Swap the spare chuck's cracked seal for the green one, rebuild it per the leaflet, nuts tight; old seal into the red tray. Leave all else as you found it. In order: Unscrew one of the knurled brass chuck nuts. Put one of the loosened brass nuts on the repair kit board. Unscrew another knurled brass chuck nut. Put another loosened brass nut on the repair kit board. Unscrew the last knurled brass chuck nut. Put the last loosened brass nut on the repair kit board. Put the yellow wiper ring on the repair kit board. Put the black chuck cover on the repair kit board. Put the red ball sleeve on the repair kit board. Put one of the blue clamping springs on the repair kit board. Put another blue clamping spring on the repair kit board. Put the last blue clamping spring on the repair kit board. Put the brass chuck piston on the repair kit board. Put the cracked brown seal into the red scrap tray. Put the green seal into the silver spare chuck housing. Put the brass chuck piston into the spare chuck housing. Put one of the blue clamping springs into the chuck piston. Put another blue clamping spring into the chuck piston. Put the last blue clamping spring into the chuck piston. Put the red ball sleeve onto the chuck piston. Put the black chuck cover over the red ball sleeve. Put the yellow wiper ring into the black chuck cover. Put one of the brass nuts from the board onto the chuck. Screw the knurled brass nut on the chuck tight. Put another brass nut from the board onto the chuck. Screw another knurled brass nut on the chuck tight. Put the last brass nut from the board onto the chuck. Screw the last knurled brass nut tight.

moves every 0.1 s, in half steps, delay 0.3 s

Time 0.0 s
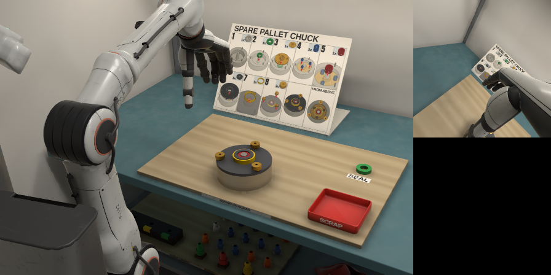C529 R488635564500600500532500595136t521485675i530648677m506649678r482650673l460647646e442598439

hold
R501496499
R501488499e500488500
R500476500e500476500
R500464500e500464500
R501456499e500460500
R501448499e501458501
R501448499e501458501
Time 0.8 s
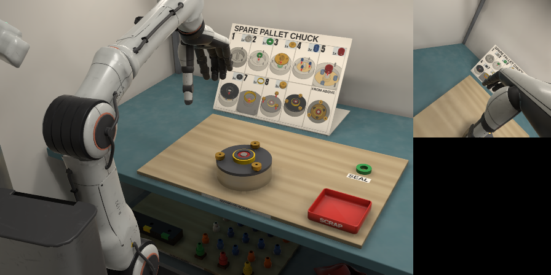C529 R488631564500600500532500595136t521485675i530648677m506649678r482650673l460647646e442596439

R499456499e500458500
R499456499e500458500
R501460499e500460500
R501458499e500460500
R500462500e500460500
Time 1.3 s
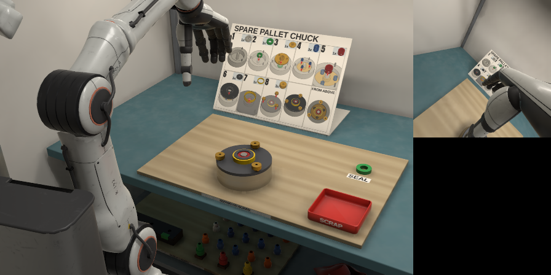C529 R488618564500600500532500595136t521485675i530648677m506649678r482650673l460647646e443584439

R499458499e500458500
R500458497e500458500
R501456499e500458500
R501458499e500458500
R501460499e500460500
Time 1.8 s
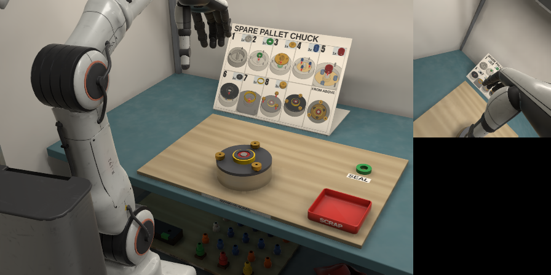C529 R488607564500600500532500595136t521485675i530648677m506649678r482650673l460647646e443573439

R500460500e500460500
R500462500e500460500
R501460499e500460500
R500460497e499460499
R500462497e500460497
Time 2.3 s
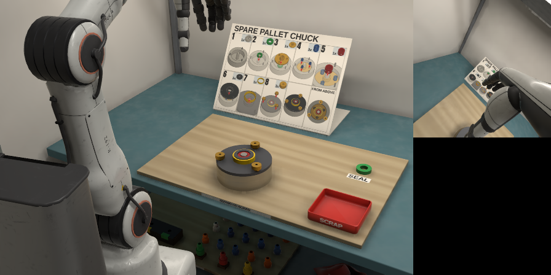C529 R488596564500600500532500595136t521485675i530648677m506649678r482650673l460647646e443562439

R500472500e498460496
R500484500e499474499
hold
hold
hold
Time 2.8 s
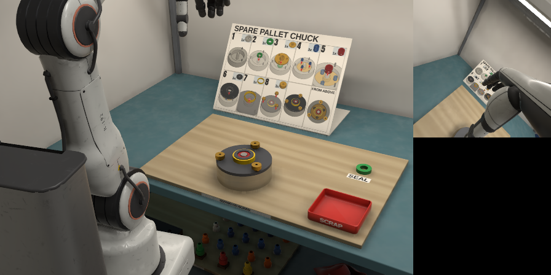C529 R488587564500600500532500595136t521484675i530648677m506649678r482650673l460647646e442551439

hold
R501498499
B499500497
B493501485
B485502467
B478503452
B475504445
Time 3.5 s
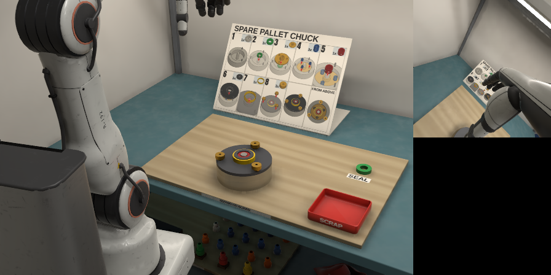C529 R488587563500600500533500595136t521484675i530648677m506649678r482650673l460647646e442550439

B476504446
B481503454
B488502471
hold
hold
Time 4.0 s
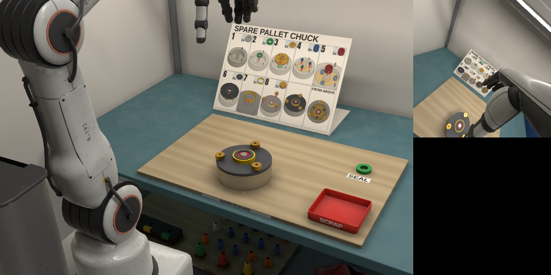C529 R503587544500600500548500588136t521484675i530648677m506649678r482650673l460647646e437550429

hold
hold
hold
hold
Ri498500500m500482499r500493501l500499500
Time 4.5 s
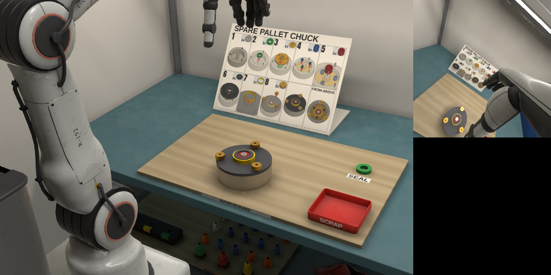C529 R507587538500600500553500585136t521484675i530648677m506649678r482650673l460647646e435550427

Ri495500500m500444486r500461498l502479508
Ri493500499m502421452r502417467l507436502
Ri494500499m503438433r503420431l510413467
Rm503472446r502457431l507436435
Rr501492460l502477444
Rr501499487l500499471
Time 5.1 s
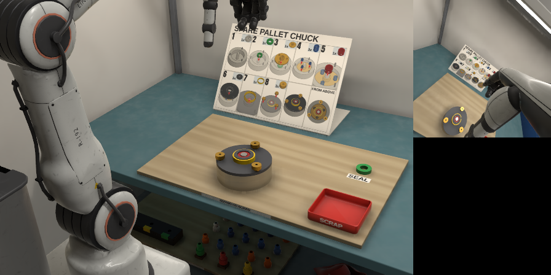C529 R507587538500600500553500585113t521485675i525648677m506590660r483602667l463618654e435550427

Rr501498495l501500495
Ri500498501r501499496l501500495
R501504498500504500500t500506501i500487502
R500510500500510500500t500511501i500481502
R497522501500520500500t500512501
